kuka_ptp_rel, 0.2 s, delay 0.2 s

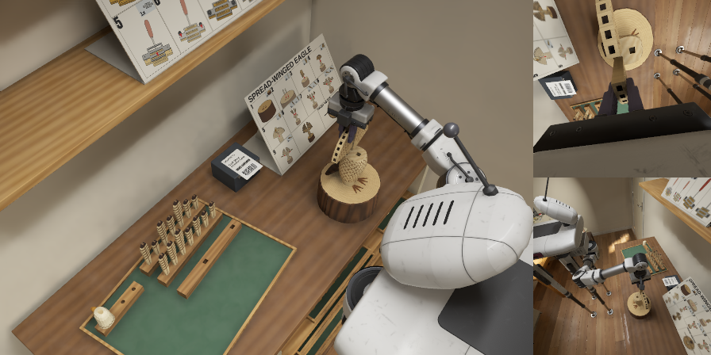R joints 97 107 -73 86 -73 108 -99, 566 -408 1164, 0 1 -100, -100 -6 0, 16. Torso joints 671. Base. Camera 118 504 2209, 39 -49 -78, -79 -61 -1

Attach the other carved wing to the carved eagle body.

PTP_REL {A1 0.13, A2 -0.25, A3 -0.14, A4 0.34, A5 -0.17, A6 -0.23, A7 0.08}
GRIP(0.1)
